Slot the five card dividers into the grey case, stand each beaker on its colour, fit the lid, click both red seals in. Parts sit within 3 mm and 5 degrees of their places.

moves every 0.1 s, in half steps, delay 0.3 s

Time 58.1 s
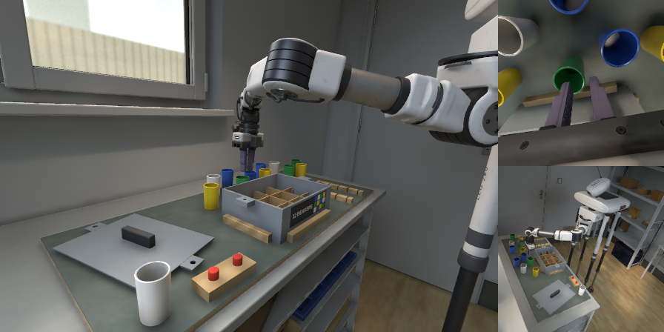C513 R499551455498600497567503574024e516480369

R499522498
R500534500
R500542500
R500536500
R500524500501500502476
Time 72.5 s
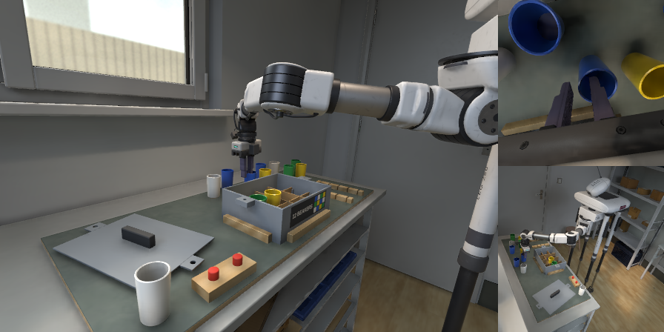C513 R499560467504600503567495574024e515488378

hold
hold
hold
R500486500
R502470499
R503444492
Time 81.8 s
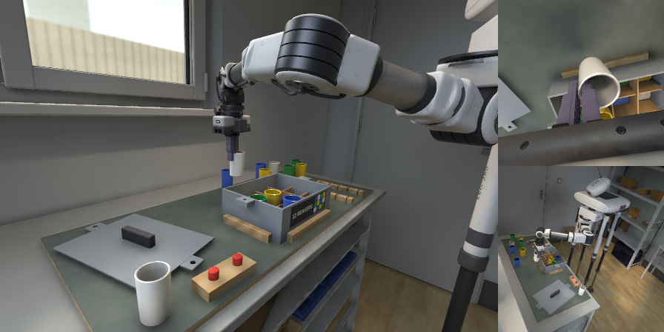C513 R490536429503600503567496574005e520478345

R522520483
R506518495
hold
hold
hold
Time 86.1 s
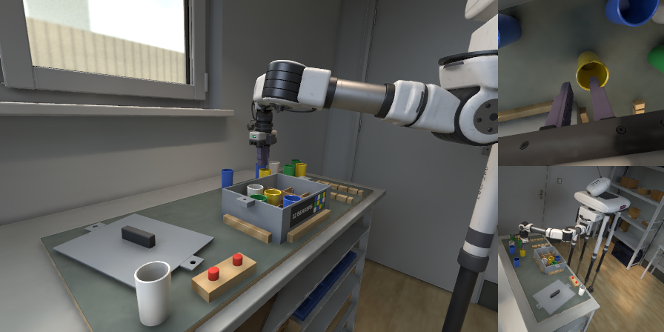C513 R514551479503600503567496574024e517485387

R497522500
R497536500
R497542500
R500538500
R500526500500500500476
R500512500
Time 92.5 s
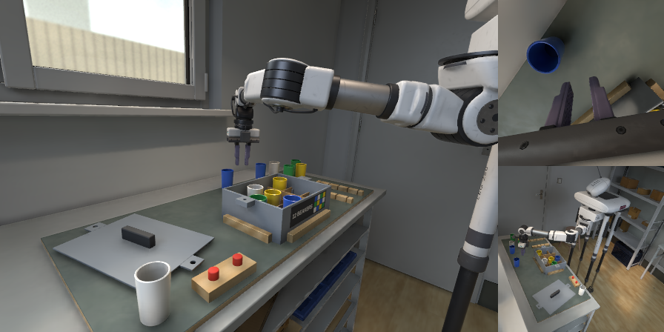C513 R493549469499600499598501519024e516485380

R491506508
hold
hold
R500500500
R500502500
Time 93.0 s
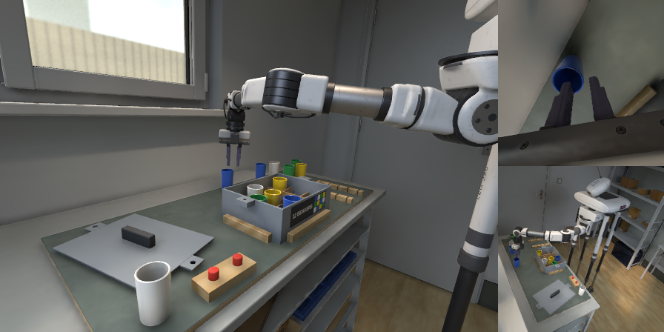C513 R486551475497600500600503505024e517488390

R498510501
R498520501
R498534501
R500542500
R500536500
R500524500
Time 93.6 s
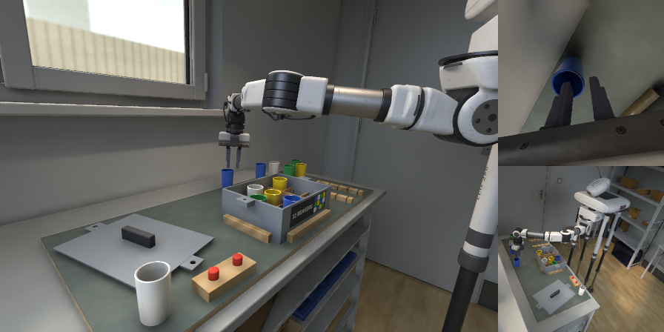C513 R485554475497600500600503505024e517490390

R500512500
hold
hold
R500500500500500500476
hold
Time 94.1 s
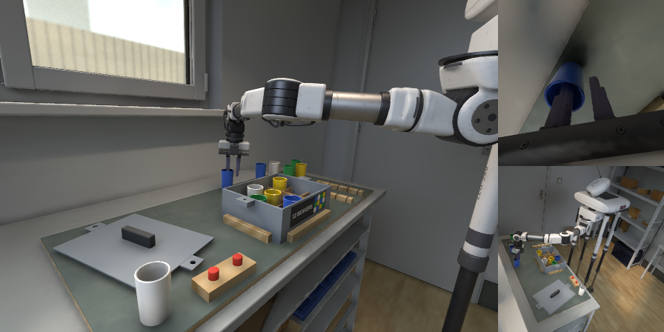C513 R485561475497600500600503505024e517493390

R500502500
hold
hold
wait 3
R500488500
R500472500
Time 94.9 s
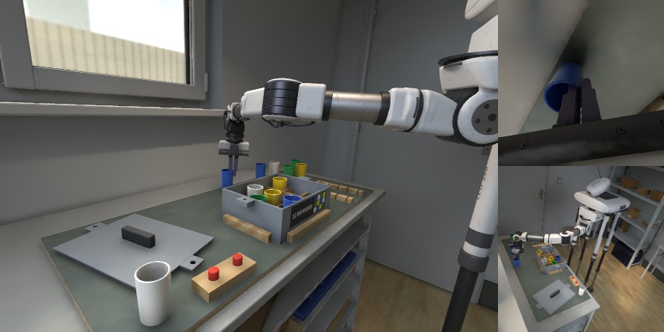C513 R485562475497600500600503505005e517494390

R500444494
R503424485
R508418464
R513426439
R517444419500500500500
R521464405e497480399
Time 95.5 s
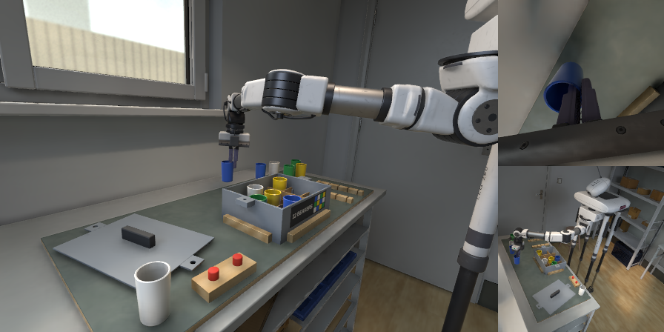C513 R486551474497600500600503505005e517488388

R523478401
R521484399
R523486398
R523488398
R523490398
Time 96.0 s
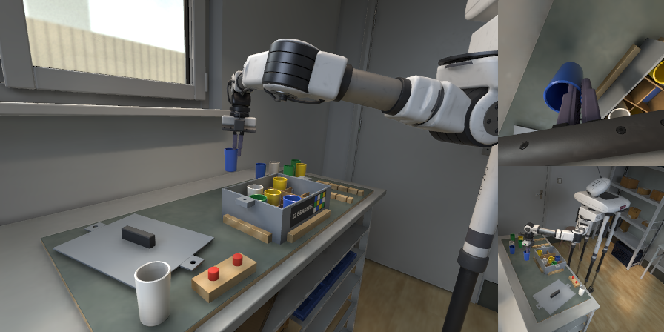C513 R490537452496600500600504505005e516480364

R523494398
R520498404
R519504415
R513510441
R508514469
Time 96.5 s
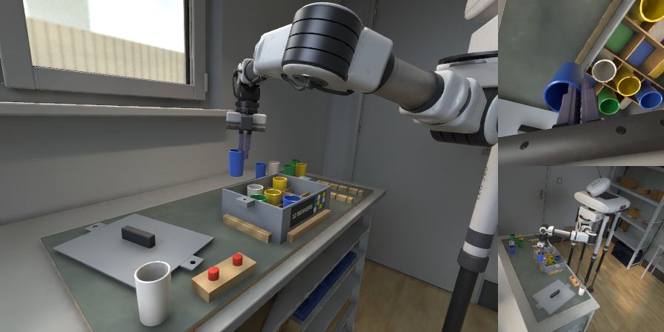C513 R496534425496600500600504505005e523477337

R502510487
R500504497
hold
hold
R500514500
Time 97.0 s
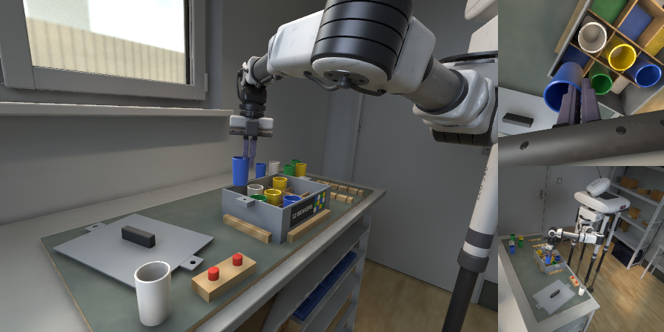C513 R499537411497600500600503505005e528478325

R502534499
R503562500
R503584500
R500582500
R500566500
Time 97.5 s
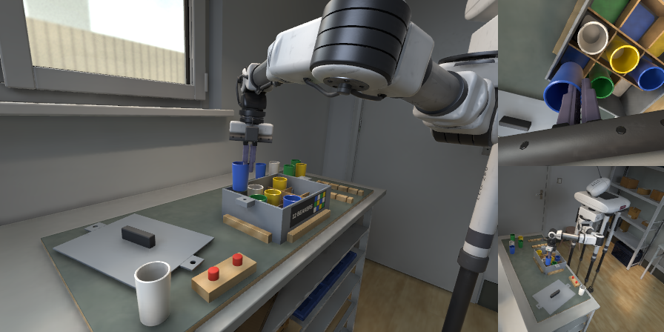C513 R500542411497600500600503505005e528479324

R500546500
R502530499500500500512
R500514500
R500506500
R500506500500500500500
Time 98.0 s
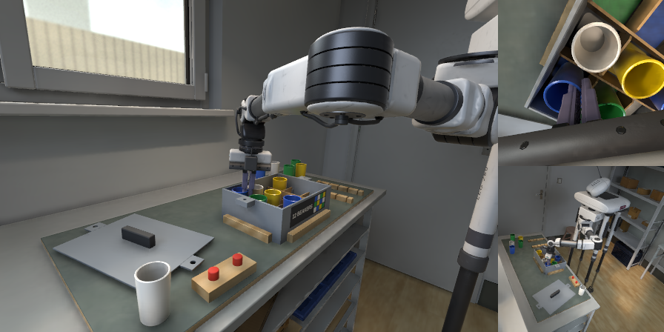C513 R500560411497600500600503505005e526488325

hold
hold
hold
hold
R500484500
R500466500
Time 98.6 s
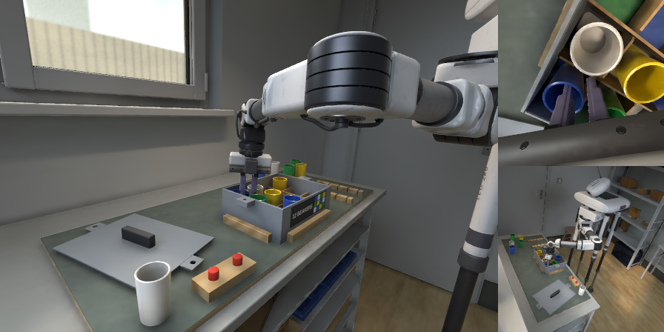C513 R500561411497600500600503505017e526489325

R501438504
R502418514500500500508
R504422541
R508444570500500497500e473480563
R510474594e465496581
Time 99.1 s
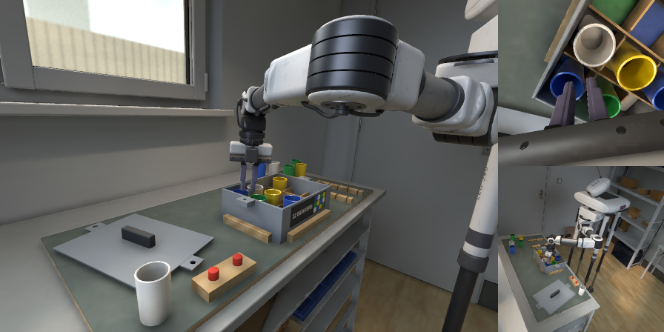C513 R500551412496600500600504505017e527485325

R511498607500500497500
R512510611500500497500
R512512611500500497500
R512512611
R512512611502500499500
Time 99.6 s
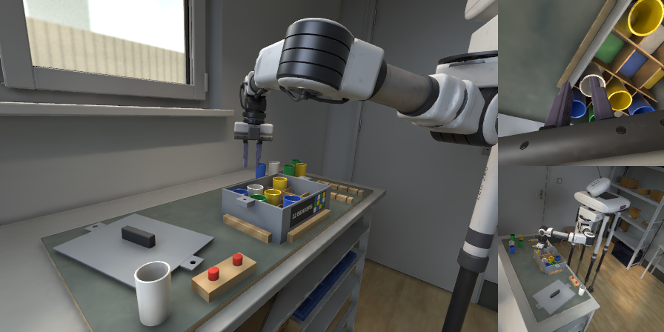C513 R502542434499600500600501505025e520480342

R512512611502500499500
R511512610500500497500
R511512610
R512512611502500499500
R512512611502500499500
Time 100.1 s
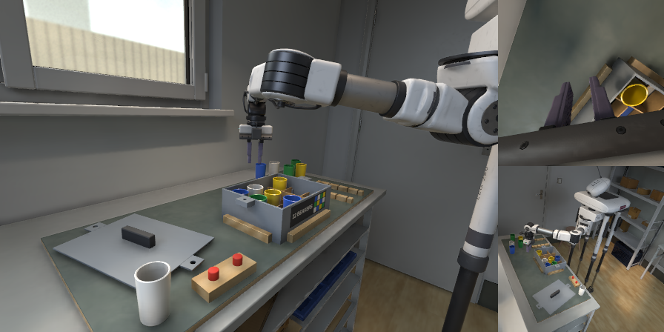C513 R506545464501600500600499505025e516483371

R511512610502500499500
R510512606502500499500
R508514594502500499500
R507512569502500499500
R504510541
